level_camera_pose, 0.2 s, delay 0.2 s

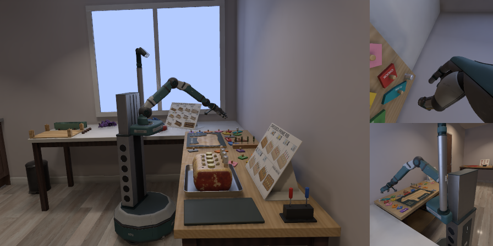R 364 414 2411, 68 65 -34, 44 0 90, 25, tips 15 19 125, 15 74 126, 6 44 74. Base. Camera 559, -1 19 98, 100 3 0
R591604853568565466544500590025t500500500i500500500m500500500 B500500500

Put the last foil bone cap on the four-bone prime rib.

R611615860569564467544500590025
